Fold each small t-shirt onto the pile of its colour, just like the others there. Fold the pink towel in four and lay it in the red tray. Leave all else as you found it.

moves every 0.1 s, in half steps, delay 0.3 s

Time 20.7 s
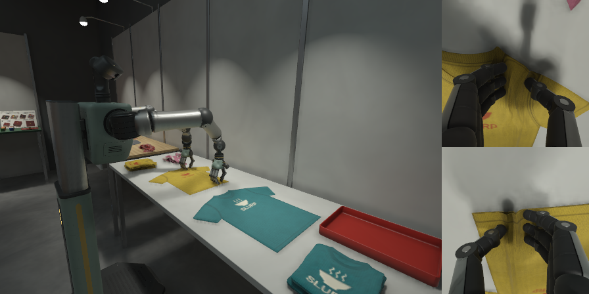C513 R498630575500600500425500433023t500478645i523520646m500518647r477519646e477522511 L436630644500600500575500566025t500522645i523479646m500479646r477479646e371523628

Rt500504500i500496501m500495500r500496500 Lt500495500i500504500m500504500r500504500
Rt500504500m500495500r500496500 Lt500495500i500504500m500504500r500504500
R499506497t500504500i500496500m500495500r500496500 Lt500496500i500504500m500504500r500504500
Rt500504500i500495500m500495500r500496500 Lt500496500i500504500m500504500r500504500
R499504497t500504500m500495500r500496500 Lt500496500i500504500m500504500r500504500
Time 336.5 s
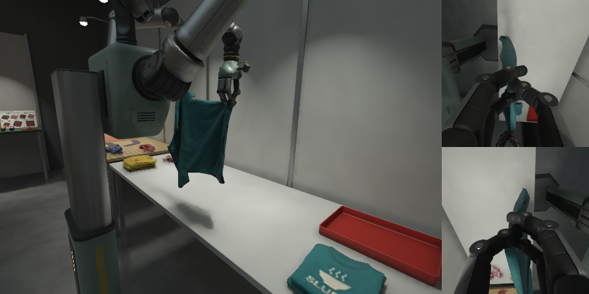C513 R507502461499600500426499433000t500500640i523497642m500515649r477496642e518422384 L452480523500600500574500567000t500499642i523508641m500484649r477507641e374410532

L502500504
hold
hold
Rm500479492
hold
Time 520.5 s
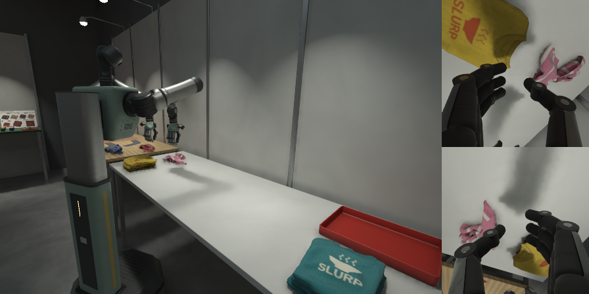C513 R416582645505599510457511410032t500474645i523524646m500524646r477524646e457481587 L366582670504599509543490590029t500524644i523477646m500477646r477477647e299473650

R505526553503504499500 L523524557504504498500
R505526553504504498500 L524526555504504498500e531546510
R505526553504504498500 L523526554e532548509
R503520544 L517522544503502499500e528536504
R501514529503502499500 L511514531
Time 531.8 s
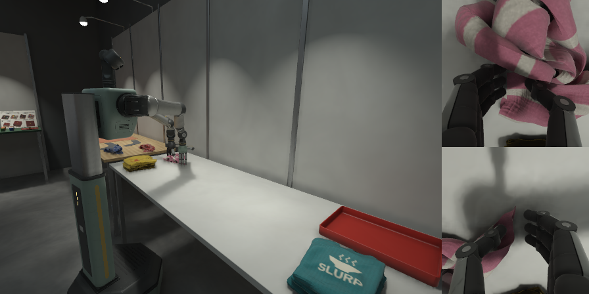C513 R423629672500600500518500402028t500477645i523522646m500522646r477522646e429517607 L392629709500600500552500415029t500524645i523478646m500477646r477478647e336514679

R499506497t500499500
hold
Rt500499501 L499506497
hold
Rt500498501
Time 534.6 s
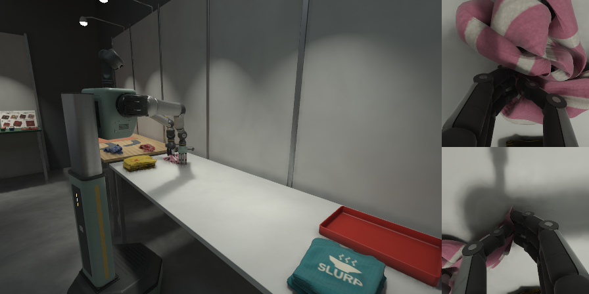C513 R423630672500600501518501402001t500488644i523499645m500507648r477500645e428518607 L392630709500600500552500415000t500511645i523501646m500493648r477501646e336515679

Rt500514492 Li500502499r500507496
R499504494i500499500 L497504498
hold
Rt500514492
Ri500499500
hold
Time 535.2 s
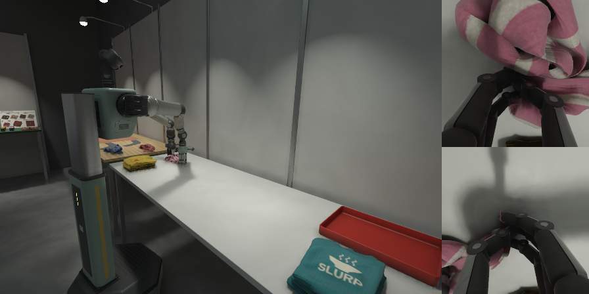C513 R423630672500600500518500402000t500496641i523491641m500506647r477492641e428518607 L392630709500600500552500415000t500506643i523509641m500490648r477506644e336515679

L498506496
Rr500499500
hold
L498504499
Rm500484493
hold
L498506496
hold
L498504496
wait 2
R499498494 L495498497
R500490493 L492490495
R498478492500498500500e509500496 L491480492
R497468489t500514493 L489472488499498502500t500483490
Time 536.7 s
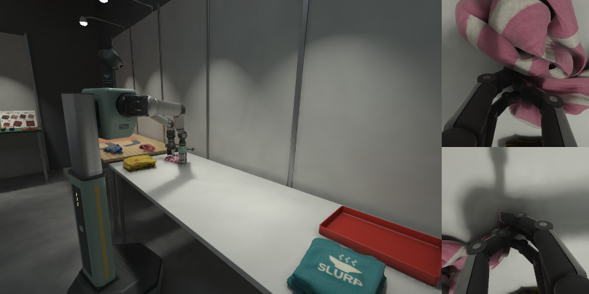C513 R423630672500600500518500402000t500496641i523490641m500506648r477491641e428518607 L391630709500600500552500415000t500506643i523509641m500490648r477506644e336514679

R499468487500496500500 L484468488
R499468487i500499500 L484468488500496500500m500519492
R499470487500496500500t500514492m500482492r500499500 L486468489
R497468489500496500500i500499500m500481492 L487468490500496500500
R497468489500496500500t500510494i500505501m500486493r500504501 L490468494500494500500
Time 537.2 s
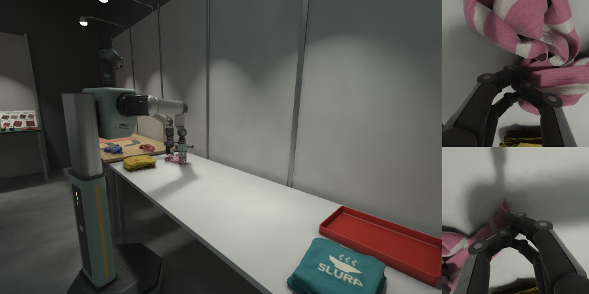C513 R422623670500600500521500402000t500497641i523490641m500508648r477491641e433514605 L388623707500600500554500416000t500504643i523509641m500489648r477510641e331508681

R499468490500494500500t500508496i500506502m500487494 L494468494500494500500
R497470489500494500500i500506502r500505502 L494468494499496502500
R499468490500494500500t500505497m500489495r500504502 L495466497499496502500
R499466490500494500500t500500499i500505502m500492496r500505502 L495466497500494500500
R499466490500494500500t500495501i500507503m500495498r500507503 L495466497500494500500
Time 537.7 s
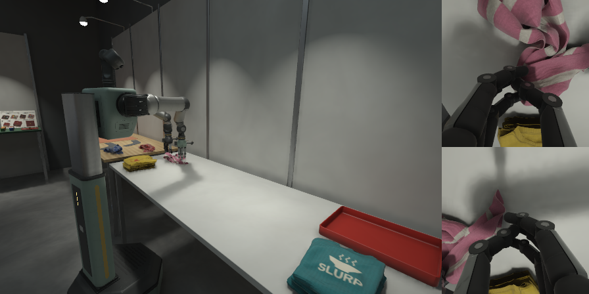C513 R422615668500600500525500403000t500497642i523494643m500508648r477495642e437507602 L386615705500600500557500418000t500504642i523509641m500488648r477511641e326503683

R497466489499494502500t500495501m500496498 L495468497500494500500
R497466489499492502500 L498466496500494500500
R499466490500492500500 L498464496502494501500
R499466490500494500500 L498464496502494501500
R499466490500494500500t500508496i500496498m500493497r500496498 L499466497500494500500
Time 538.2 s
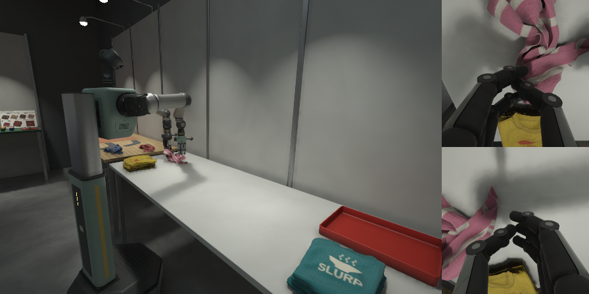C513 R421606666500600500532500405000t500492643i523502646m500507647r477502646e439501600 L385605705500600499562500422000t500504642i523509641m500488648r477511641e323497683

R499466490500494500500t500516492i500492496m500489495r500492496 L498466499500494500500
R500472493500496500500t500516492i500492496m500488495r500492496 L498472499500496500500
R497480493500496500500t500508496i500498499m500491496r500498499 L499478497500496500500
R498488496t500499500i500504502m500494498r500504502
Rt500494502i500507504m500497499r500507504 Li500501500
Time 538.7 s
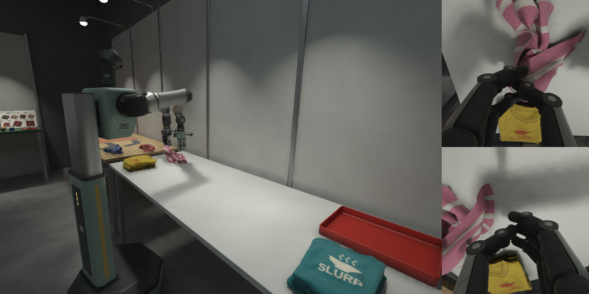C513 R421598664500600500536500407000t500497641i523495642m500508648r477495642e441495598 L385597705500600500566500425000t500504642i523509641m500488649r477511641e321493683

Ri500506503r500506503 L499498497
hold
Rt500503498i500499499m500495498r500499499
Rt500512494i500494497m500491496r500494497
Rt500518490i500490495m500487494r500490495
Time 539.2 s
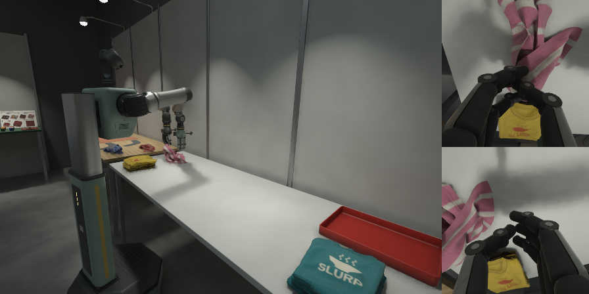C513 R421597664500600500537500407000t500491643i523502646m500506648r477502646e441494598 L385597705500600500567500426000t500503642i523510641m500488649r477511641e320492683

R500500500t500514492i500494497m500490495r500494497
R503500507500498500500t500499498i500508501m500501498r500508501
R502500515500496500500t500481503i500519504m500511500r500519504
R503502525500494500500t500476504i500523504m500517501r500523504
R504502531500492500500t500479504m500516501
R504502531500492500500t500488502i500514501r500514501
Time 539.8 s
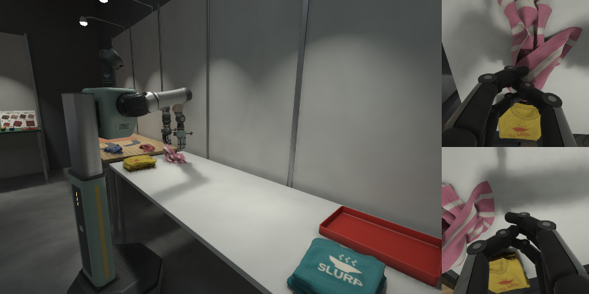C513 R422597665500600500538500408000t500496640i523499643m500509647r477499643e439494599 L385596705500600500567500426000t500503642i523510641m500488649r477511641e320492683

R504502531500492500500m500504499
R505504529500492500500t500498501m500501499
R505504529503492499500
R505504529503494499500m500499499
R505504529500494500500t500501500m500499500
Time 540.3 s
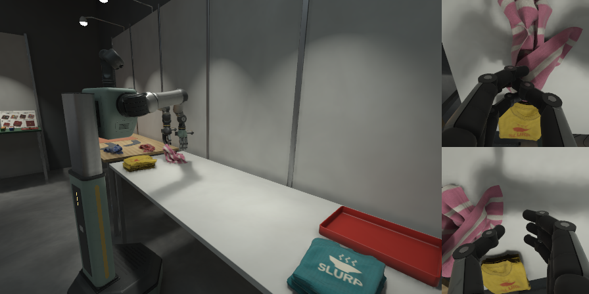C513 R423598674500600499545499411034t500474644i523522646m500525647r477523646e430497605 L384597705500600500567500426000t500503642i523510641m500488649r477511641e320492683

R504504531500492500500m500499500
R504502528500492500500
R504500519
R501500510503498499500
hold
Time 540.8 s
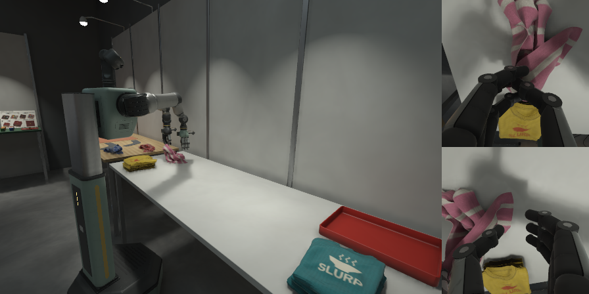C513 R424599684500600499551499414033t500473645i523524646m500524647r477524646e417504612 L384597705500600500567500425000t500503642i523510641m500488649r477511641e320492683

R503498495
R501498494500500500500
hold
R499498494
hold
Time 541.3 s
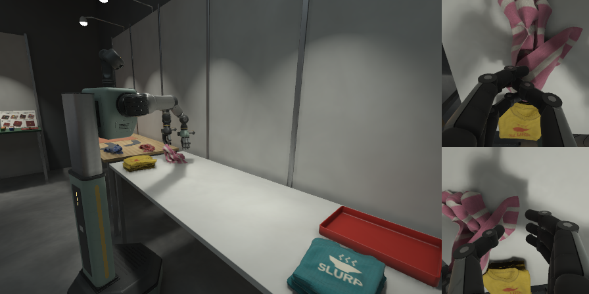C513 R425600687500600500553500415033t500474645i523524646m500524647r477524646e414506613 L385596705500600500567500425000t500503642i523510641m500488649r477511641e320492683

R500500493
R500504493e496512502 L500496496e507504497
R500510493e496518502 Le507508497
R501516494e494526501 Le504512498
R500522496e493532503 L499496497e502514497
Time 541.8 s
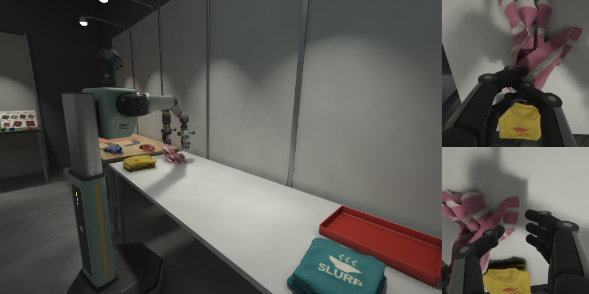C513 R424600687500600500553500415033t500474645i523524646m500524647r477524646e414506613 L384597705500600500567500426000t500503642i523510641m500488649r477511641e320492683

R499528494e493538503 Le503516495
R499532494e494542501 Le503518495
R500536493e494546501 Le503520495
R500538493e494548501 Le503522495
R501538494e494548501 Le504522493
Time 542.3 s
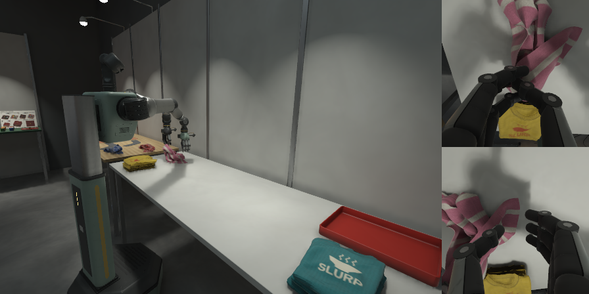C513 R424606687500600500553500415033t500474645i523524646m500524647r477524646e414513613 L384596705500600500567500425000t500503642i523510641m500488649r477511641e319495682

R501540494e494550501 Le504524493
R499536494e493548503 Le504522493
R499534494e493544503 Le504522493
R499530494e494538501 L499498497e506520494
R499526494e494534501 Le508518495
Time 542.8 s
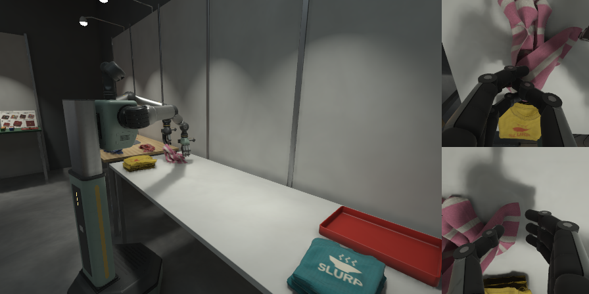C513 R425618687500600500553500415033t500474645i523524646m500524647r477524646e414525613 L384596705500600500567500425000t500503642i523510641m500488649r477511641e318500681

R500520496e494530501 Le508514495
R501514494e493524500
R500506493e493518500
Re494510501
hold
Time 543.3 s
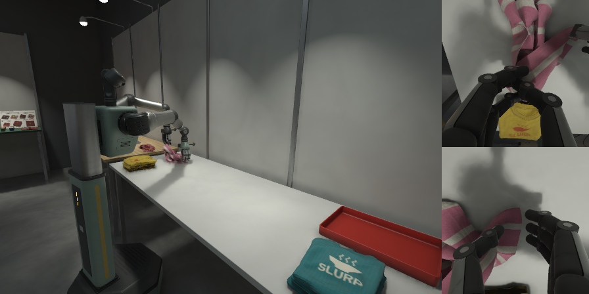C513 R424625687500600500553500415033t500474645i523524646m500524647r477524646e414531613 L384596705500600500567500426000t500503642i523510641m500488649r477511641e317504680

hold
R500500496
R500502496
R499506494
R496510495
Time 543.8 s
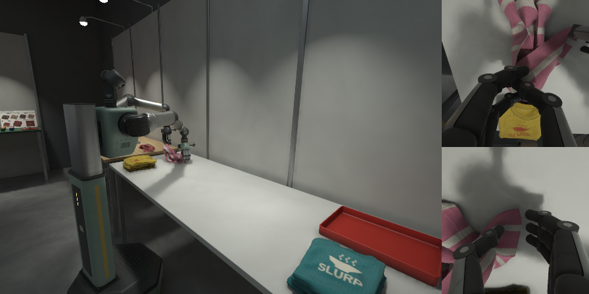C513 R424626687500600500553500415033t500474645i523524646m500524647r477524646e414532613 L384596705500600500567500425000t500503642i523510641m500488649r477511641e317504680

R496512495
R497508493502500501500
R499504494
hold
hold
